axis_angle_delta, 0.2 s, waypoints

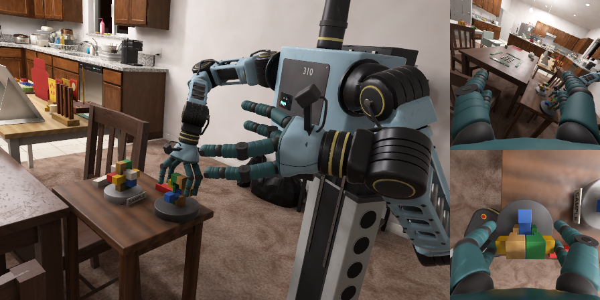R 361 -185 839, 19 10 -98, 53 -85 1, 89, tips 18 -53 131, 19 53 131, -19 54 131, -19 -53 131. L 406 268 1125, 65 -76 -7, -69 -63 36, 112, tips 19 66 131, 19 -66 131, -19 -66 131, -19 66 131. Base. Camera 602 697 1251, -38 -88 -30, -92 36 11

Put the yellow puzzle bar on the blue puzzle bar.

right position: 0.1 0.1 -0.5; gripper: 8.9; thumb: 0.0 0.0 0.0; index: 0.0 0.0 0.0; middle: 0.0 -1.4 0.1; ring: 0.0 1.4 0.1
left position: 0.0 0.0 0.0; rotation: 0.00 -1.00 0.00 0.1
base: 0.0 0.0 0.0
